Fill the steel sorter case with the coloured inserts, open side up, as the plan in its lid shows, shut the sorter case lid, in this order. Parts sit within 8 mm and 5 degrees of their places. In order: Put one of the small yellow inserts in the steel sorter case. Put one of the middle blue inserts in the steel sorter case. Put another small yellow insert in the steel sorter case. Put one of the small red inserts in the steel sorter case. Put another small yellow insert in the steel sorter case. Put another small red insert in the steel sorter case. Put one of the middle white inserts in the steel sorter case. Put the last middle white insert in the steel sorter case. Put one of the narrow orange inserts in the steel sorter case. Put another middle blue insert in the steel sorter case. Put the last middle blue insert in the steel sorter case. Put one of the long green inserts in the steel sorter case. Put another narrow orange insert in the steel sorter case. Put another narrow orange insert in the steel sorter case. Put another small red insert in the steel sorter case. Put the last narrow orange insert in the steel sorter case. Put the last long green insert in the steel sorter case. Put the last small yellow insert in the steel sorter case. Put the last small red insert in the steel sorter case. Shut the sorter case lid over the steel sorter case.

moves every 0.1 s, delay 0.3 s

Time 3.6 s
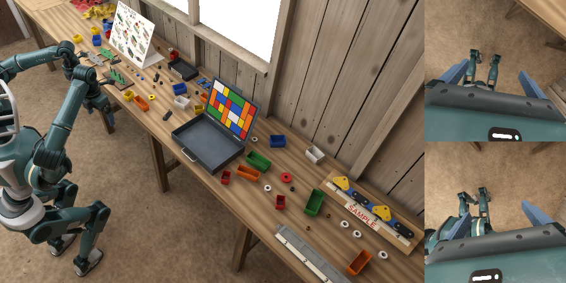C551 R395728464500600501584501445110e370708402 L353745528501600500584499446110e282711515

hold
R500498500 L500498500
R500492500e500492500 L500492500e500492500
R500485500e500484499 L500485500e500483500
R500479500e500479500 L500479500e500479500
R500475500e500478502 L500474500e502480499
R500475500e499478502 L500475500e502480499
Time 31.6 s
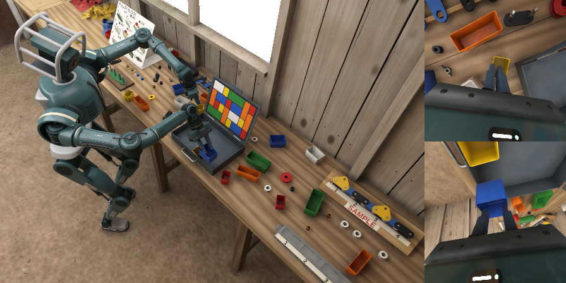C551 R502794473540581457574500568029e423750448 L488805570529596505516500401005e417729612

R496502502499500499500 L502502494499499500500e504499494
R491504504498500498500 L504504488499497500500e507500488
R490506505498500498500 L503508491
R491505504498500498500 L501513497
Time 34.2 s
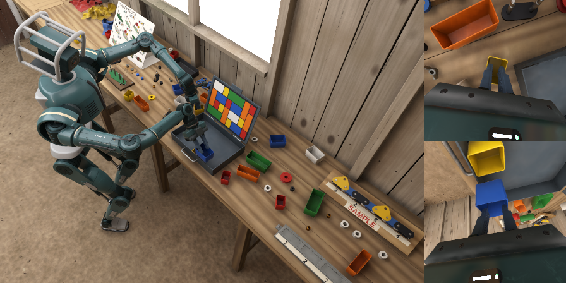C551 R498796475542578454574500567029e422751446 L489813567529596505518500402014e419733608

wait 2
R500499500
R500493500
R500489500
R500490500
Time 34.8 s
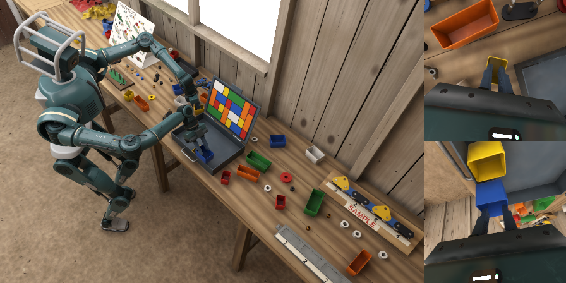C551 R498799475542578454574500567029e422752447 L489813567529596505518500402014e419733608

R500495500
R500498500
hold
hold
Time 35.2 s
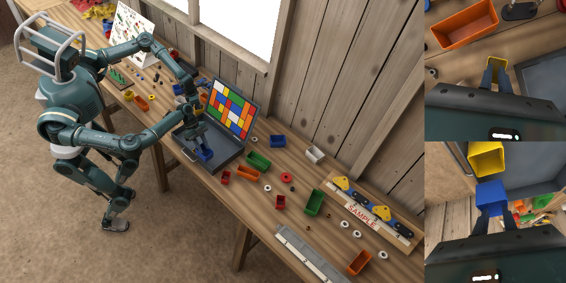C551 R498795475542578454574500567029e422751446 L489813567529596505518500402014e419733608

R504505502
R508510503500499500500
R506511502
R502510501
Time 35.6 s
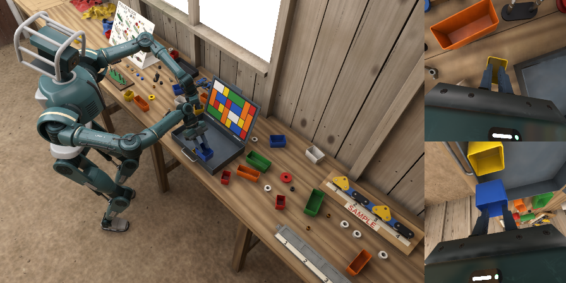C551 R498795475542578454574500567029e422751446 L489813567529596505518500402014e419733608

R500509501
R500508500
R500505500
hold
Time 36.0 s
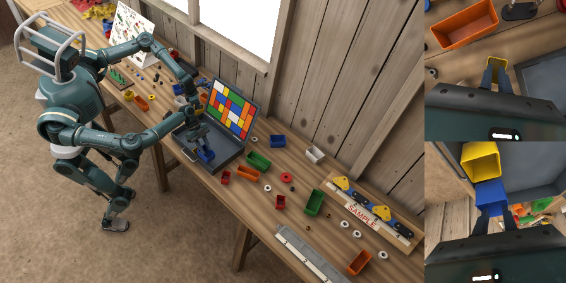C551 R500800476542579454574500568029e423752449 L489813567529596505518500402014e419733608

hold
R499508500
R499515500
R499518500
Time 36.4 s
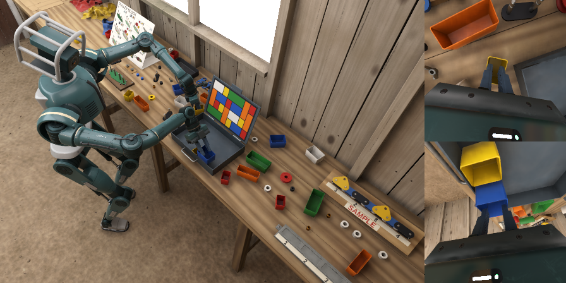C551 R500802476542578454574500568029e423754449 L489813567529596505518500402014e419733608

R499516501
R499513500
R500508499
R501504500
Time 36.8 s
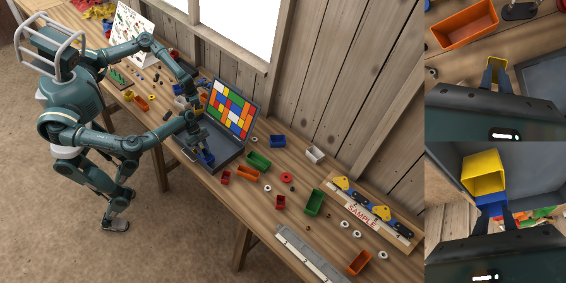C551 R499808476542579454574500568029e422756449 L489813567529596505518500402014e419733608

hold
hold
R500501500500500500490
R500501500500500500490
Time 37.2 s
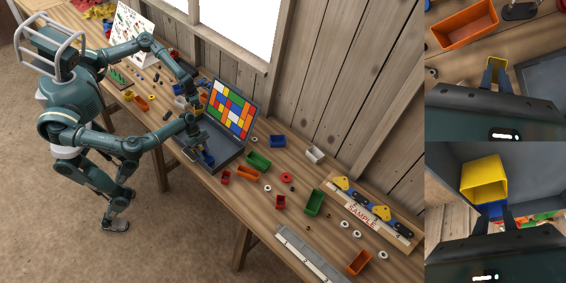C551 R499811476542578454574500568029e422758450 L489813567529596505518500402014e419733608

R500501500500500500490
hold
hold
hold
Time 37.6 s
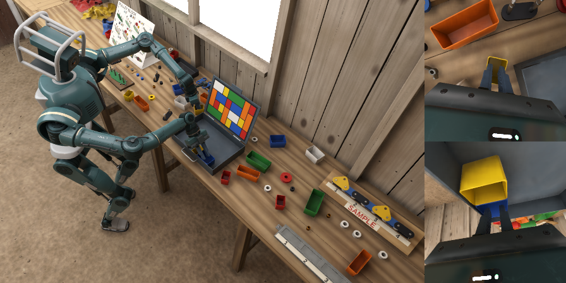C551 R499811476542578454574500568019e422758450 L489813567529596505518500402014e419733608

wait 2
R500488500
R498475499500498501500 L499499500
R491469496501489502500 L496490500
R483469493503479503500 L493477498
R479475490503471504500 L487461493500497500500
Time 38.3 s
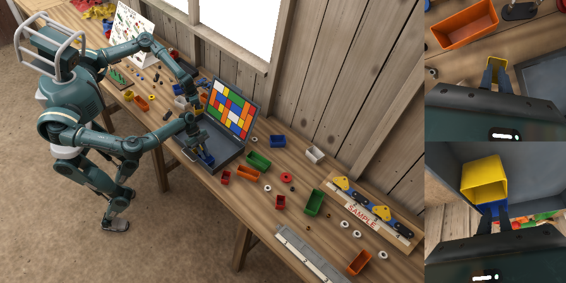C551 R499809476542578454574500568016e422757450 L489813567529596505518500402014e419733608

R477484491503467505500 L481452486501493500500
R477490492502466506500 L478460472501489500500e497471487
R478493492501466506500 L478474458500486500500e504477472
R478494492501465506500 L483488448500484501500e511487458
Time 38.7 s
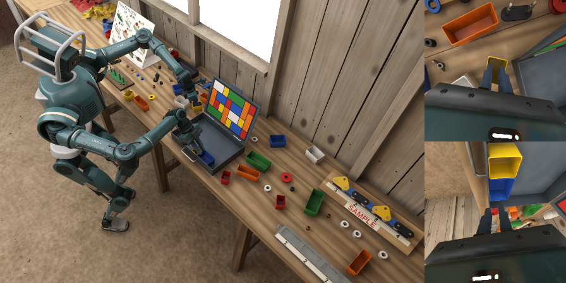C551 R493796473550581470552500586016e418751432 L486804566529596506520500402014e417727610

R478495493500466506500 L491497443500483501500e514496448
R478496493499466506500 L502501442500483500500
R478496493499467507500 L512501444500484500500
R479497493498469506500 L518504449499487500500
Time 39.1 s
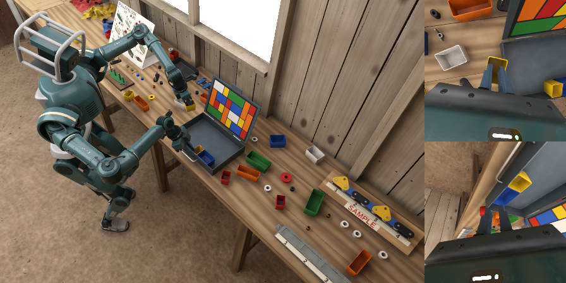C551 R483792470551586499502500600016e407749413 L477791548527596512539500408014e419717599

R482497494497471504500 L521507454499489500500
R481497494497470504500 L517512466500492500500
R479497492496468505500 L510518480500495499500
R478497491495467504500 L506516491500497499500
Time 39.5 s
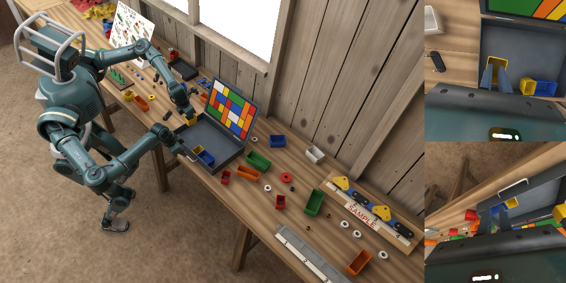C551 R473790467538590520454500589016e398748404 L481791524523596518560500420014e424723572

R478496491495466504500 L503508498
R478496489495465503500
R479496489494465502500
R479496489494466501500
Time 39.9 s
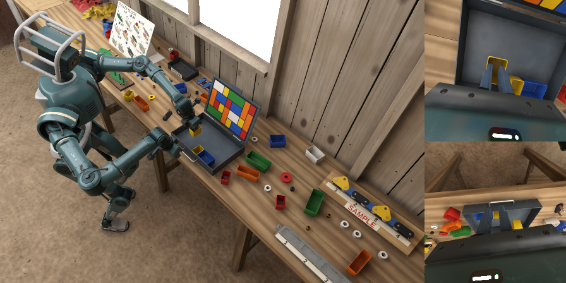C551 R464789463521593529418501558016e394748401 L486798513521596520568500427014e423733555

R479496488494466501500
R479496488494466500500
R479496488494466499500
R479496487494466499500
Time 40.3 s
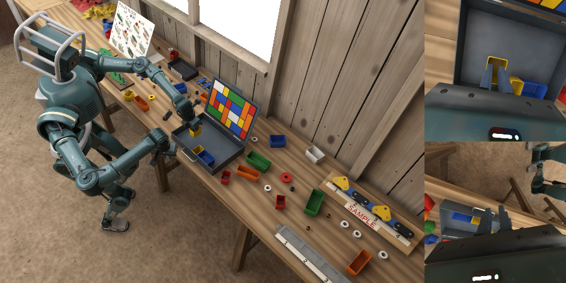C551 R455787459503596527400501509016e393747400 L486798513521596520568500427014e423733555

R479496486494466498500
R479496486495466497500e490495492
R479495486495467497500e487494492
R478495486496467496500e485497491
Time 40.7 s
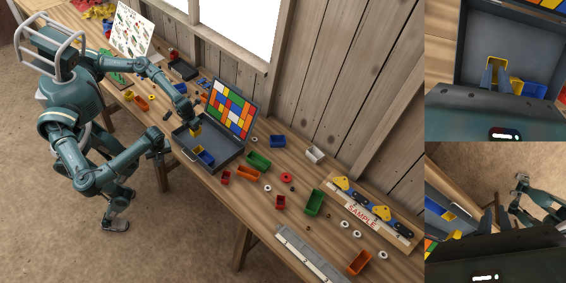C551 R445785453492598517409500458016e391746399 L486798513521596520568500426014e423733555

R478495486497466496500e480497489
R476495485497466496500
R474494484498467495500
R475494485499471496500
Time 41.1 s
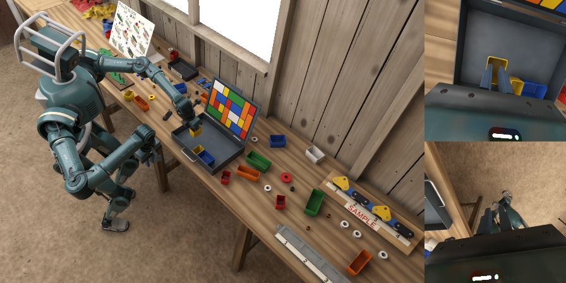C551 R436783447493600506442500418016e385744395 L486798513521596520568500426014e423733555

R479495488499480497500
R486497493499489499500
R494499497
hold
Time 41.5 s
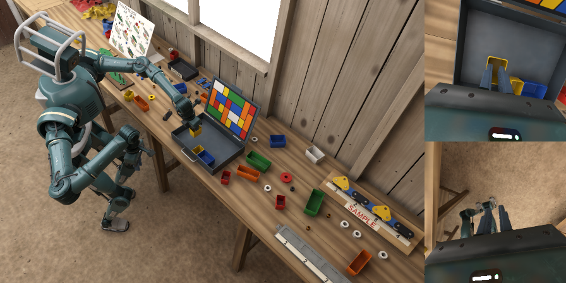C551 R425780440499600501488500401016e373743389 L486798513521596520568500426014e423733555

hold
L500503499
L500506499
L500510500
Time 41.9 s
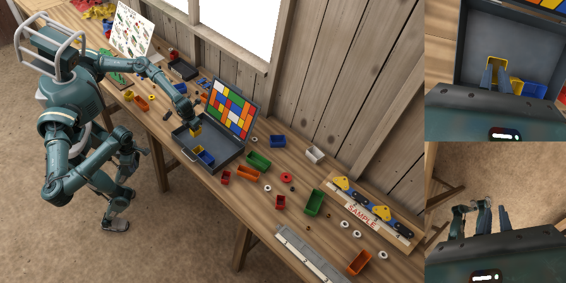C551 R421779438500600500498500400016e368743388 L486798513521596520568500426014e423733555

L500512500
L500516500
L500519500
L500519499
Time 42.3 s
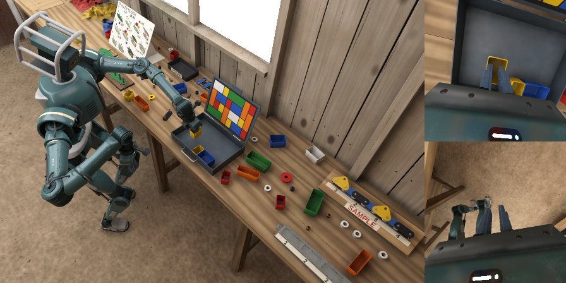C551 R421780438500600500498500400016e368743388 L487801513521596520568500426014e423735555

L500516499
L500512500
L500509500
hold
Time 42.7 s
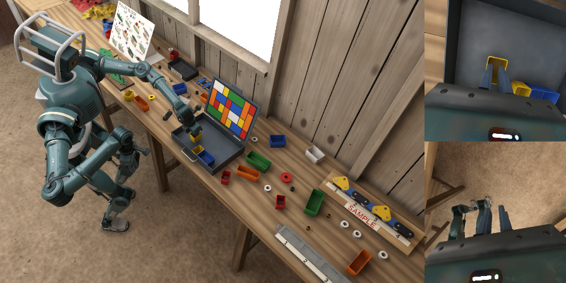C551 R421780438500600500498500400016e369743388 L487809513521596520568500427014e423739554

hold
L499501500500500500493
hold
hold
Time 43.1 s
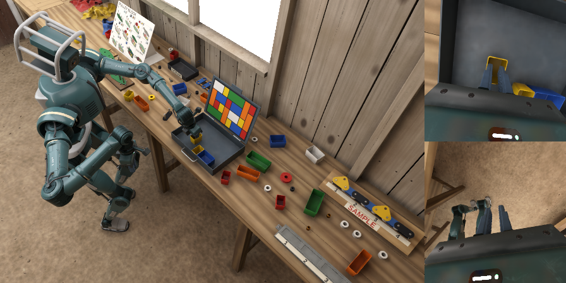C551 R421779438500600500498500400016e369743388 L487812513521596520568500426014e423741553

hold
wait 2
L500487500
L500473504
L495467523
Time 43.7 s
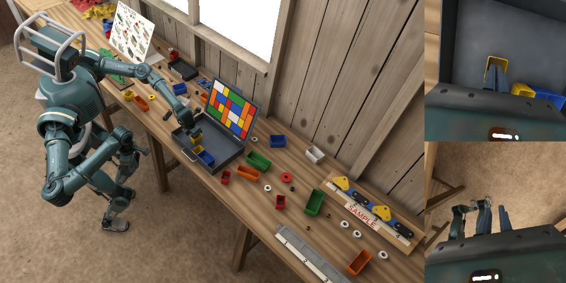C551 R421780438500600500498500400016e369743388 L486812513521596520568500426003e423741554

L489470543500499500500
L487478556501499499500e500464560
L485489562501498499500e494469560
L483496564501498500500
